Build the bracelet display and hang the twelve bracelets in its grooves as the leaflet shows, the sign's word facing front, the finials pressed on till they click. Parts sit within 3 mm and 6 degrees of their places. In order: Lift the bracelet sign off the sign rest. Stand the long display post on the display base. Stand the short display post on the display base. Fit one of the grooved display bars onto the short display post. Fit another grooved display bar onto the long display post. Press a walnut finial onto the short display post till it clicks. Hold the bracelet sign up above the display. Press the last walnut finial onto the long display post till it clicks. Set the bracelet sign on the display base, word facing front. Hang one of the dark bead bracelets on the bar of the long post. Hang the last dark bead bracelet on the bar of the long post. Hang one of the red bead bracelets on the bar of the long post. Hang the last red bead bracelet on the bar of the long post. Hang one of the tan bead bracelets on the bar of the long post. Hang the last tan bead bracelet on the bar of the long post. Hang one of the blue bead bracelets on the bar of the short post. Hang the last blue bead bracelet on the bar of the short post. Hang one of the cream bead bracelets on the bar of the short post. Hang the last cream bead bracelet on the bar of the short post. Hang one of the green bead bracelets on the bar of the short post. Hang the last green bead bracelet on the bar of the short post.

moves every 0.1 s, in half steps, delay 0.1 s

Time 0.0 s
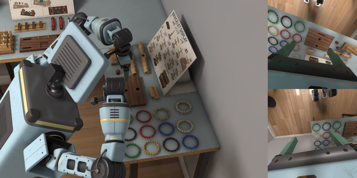C548 R484801472500600499470501595110e480783404 L489812558500600500470500595110e437780610

hold
R500496500 L500496500
R498486500e498488500 L498486500e512510501
R498472500e496474498 L498472498e518510501
R498462500e494462498 L500460500e518498499
R500454498e492456501 L500452500500500498500e514486495
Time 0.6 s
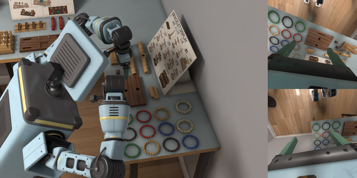C548 R484795472500600500470501595110e479778404 L489806558501600500470500595110e440781610

R500446500500500498500e492454503 L500448500e511480491
R500452500e494456502 L500452500e507476491
R500456500e494456500 L500454500e505472492
R500458500e492456499 L500456500e503468492
R500456500e492458501 L500458498e499464492
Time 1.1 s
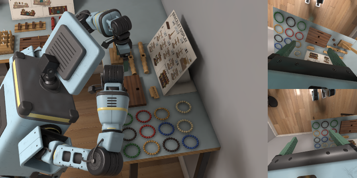C548 R484782471501600499470501595110e477765404 L489793558501600500470501595110e442774608

R500460500e494462500 L500462500e498464494
R500464500e496464500 L500464500e498464496
R500460500e494460500 L500460500e496460494
R500458500e494458500 L500458500e496458494
R498458500e494458500 L500458500e496458494
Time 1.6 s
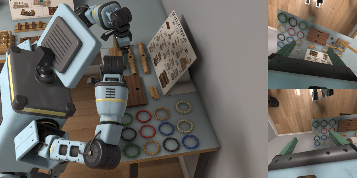C548 R484771471501600499470501595110e475754405 L488782558501600500470501595110e441764606

R500460500e496460500 L500460500e496458494
R502460500e496460498 L500462500e494458494
R502462500e496460498 L502464500e496460496
R502472500e496462496 L502472500e494464498
R502484502500500502500e498476496 L502486502e496476498
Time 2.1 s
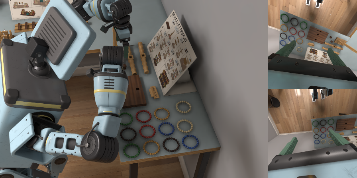C548 R484761471501600499470501595110e474743404 L489772558501600500470501595110e439753605

R502498502 L502498502500500502500
hold
L500498500
hold
hold
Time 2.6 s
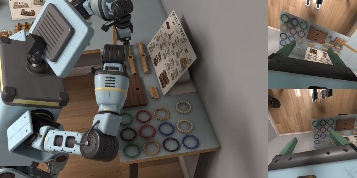C548 R484761472500600500470500595110e474743404 L489772558500600500470500595110e439752605

R500498500 B500501500
B502504500
L500498500 B505510500
B508517500
B511524500
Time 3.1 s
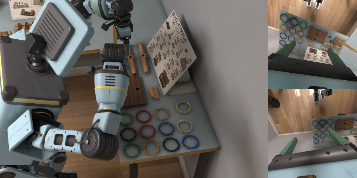C548 R485761475500600500470500595110e475743409 L489772561500600500470500595110e440752609

B513528500
B514531500
B515534500
B516535500
B516534500
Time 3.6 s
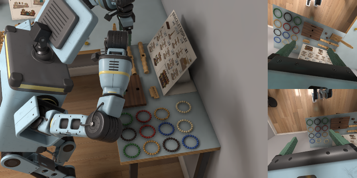C548 R487761494500600500470500595110e477743427 L492772581500600500470500595110e442752628

B515532500
B513529499
B511525499
B509519500
B506513500
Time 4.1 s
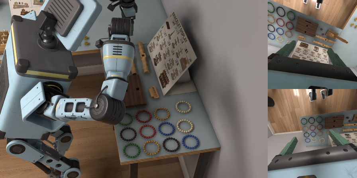C548 R489761511500600499470501595110e479742443 L494772597500600500470501595110e444752644

B503507500
hold
hold
hold
hold
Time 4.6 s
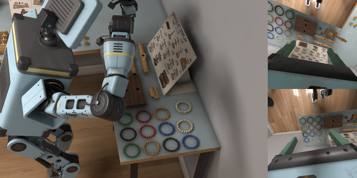C548 R489761512500600500470500595110e479742445 L494772598500600500470500595110e445752646

hold
hold
hold
R500502502 L498502502500500500495
R507518511500500498500 L495510516500502498500e485498519
R514538523502500494500 L489522535502502496491e469494539
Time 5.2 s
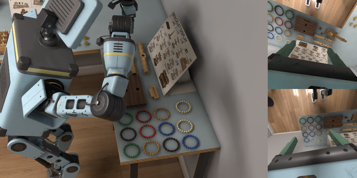C548 R490761513500600500470500595110e480743445 L494772599500600500470500596105e444752648

R525560538503502490500 L481538562501504492500e447494562
R532578552503502486500 L474552578501504490490e428496576
R535590557503502486500 L473558588501506490500e426514578
R535590557505502486497 L473556588501506490490e431532574
R536590555505502486500 L473556586503506490500e433542567
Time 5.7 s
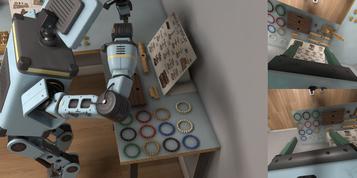C548 R497781525511599502471501596110e486749450 L488784618509600501475501597079e426754666

R536590555505502484497 L473556586503506490490e429544562
R537590557505502484500 L471556589503506492500
R535588557505500484500 L471554589503506490490
R534590556505502486500 L473558586501506490500
R536588555505502486500e524530546 L472556584501506490493
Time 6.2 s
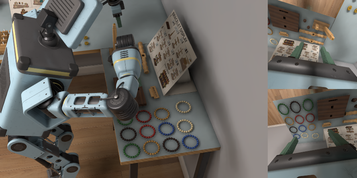C548 R506805540524597506472501596106e494757461 L480800641519598503480501598056e406767681

R537588557505502484497 L476550576503504492500
R537588557505502484500 L479542566503504492497
R538588555505502484500 L485528545
R538590555505502484500 L490516527500502496500
R536590555505502484500 L497508512
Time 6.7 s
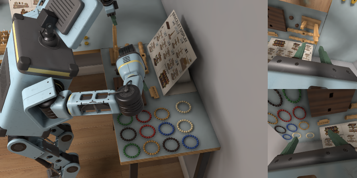C548 R516829555537592509474501597103e499768475 L475811658525597504484500599046e392775686

R536590555505502484500
R536588555505502486497
R536586555505500486500
R534578550505500486500
R529566542505502486500
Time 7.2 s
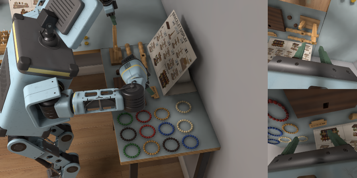C548 R525853570549586512475501597100e501783491 L475812659526596504484500599046e391776686

R520546529503502490500
R513528517
R509512507 L500500500
R504504504502500498500
hold
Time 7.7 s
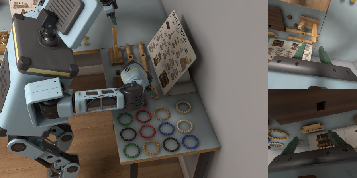C548 R528862576554583513476500597100e500788496 L475811659526596504484500599046e391776686

hold
hold
R500522502e497506510 L500518502e498496500
R500542504 L502536504
R500544504 L504554504502500502500
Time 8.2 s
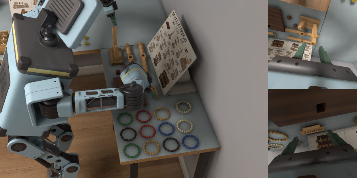C548 R528866576554583514476500597100e500790498 L475815659526596504484500599046e390776686

R500536500 L504564504
R500518500 L502564500
R500508500 L498562500
L498548500
L500530500
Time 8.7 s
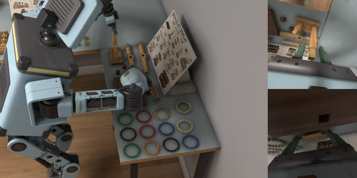C548 R528871577554583514476500597100e499793499 L475831660525597505484499599046e390780686

L500514500
L500504500
hold
R500500500500500500480 L500498500500500500464
hold
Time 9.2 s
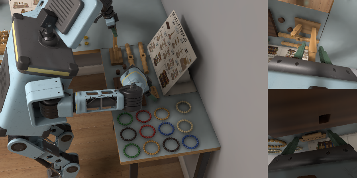C548 R528871577554583514476500597098e499793499 L475833660525597505484499599038e390781686

L500500500
hold
R500496500 L500496500
R500480498 L500478500
R500460494500498498500 L504458498
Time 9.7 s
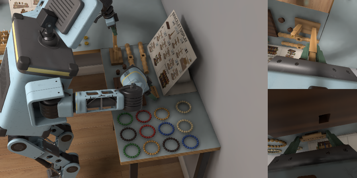C548 R528870577554583514476500597089e500792498 L475831660525597505484499599021e390781686

R496442472496492496500 L521444482500498500500
R494430446492484495500 L539442463e555472490
R492428428490478495500 L551462434500498500500e575470482
R492432420488476495500 L551486412e581478478
R492434420487476493500 L544500398e584482471
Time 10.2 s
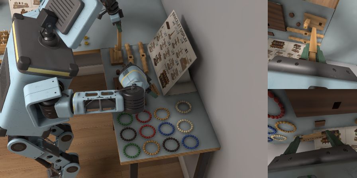C548 R527852562556581517461508592089e501778482 L485820647525597505483499598021e405774682

R490436421487476493500 L538502397
R490434419487474493500 L536500395
R490436417487474493500 L536500395
R490436419487476493500 L536500395
R492436420487476493500 L536498395500498500500e582488440
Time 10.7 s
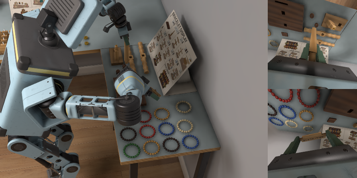C548 R524835541558579521442521579089e495765456 L496821619525597505482499598021e428772671

R492436420487476493500e446464404 L536498395e575484434
R490438421487476493500 L536498395e573488428
R491440431490478495500 L536498395498500498500e568490422
R491456440490482497500e450506428 L534504397
R495468460492488497500e468518448 L531508411500500498500
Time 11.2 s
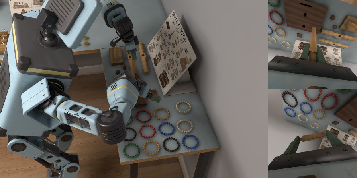C548 R522819521557578525429532562089e480761432 L505821590525597505481500598021e448769651

R498480476496492496500e479516467 L526518428
R499492490e491512485 L515526459
Re498504496 L505524488
L500516502
hold
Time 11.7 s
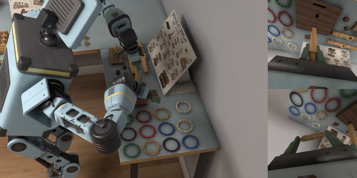C548 R521816518558578526427534559089e477763428 L509826580526597505481500598021e453771642

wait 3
R500500500
hold
hold
L502504500
L504510500500498500500
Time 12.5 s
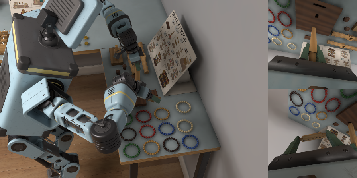C548 R521816518558578526427534559089e477763428 L509826580526597505481500598021e453771642

L504518500
L502522500
L500522500
L500520500
L500512500
